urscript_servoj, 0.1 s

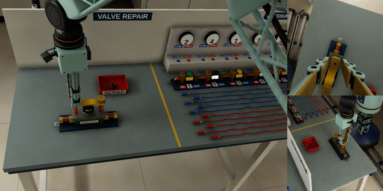R joints -41 48 84 0 48 -58, 702 584 153, 0 0 -100, 99 16 0, 41. Torso joints 157. Camera 5 567 876, 66 -23 -71, -21 -97 12
servoj([-0.7143, 0.8304, 1.4689, 0.0049, 0.8438, -1.0171])
rq_move(196)
set_torso([0.157])

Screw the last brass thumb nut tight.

servoj([-0.7146, 0.8309, 1.4677, 0.0036, 0.8457, -1.3831])
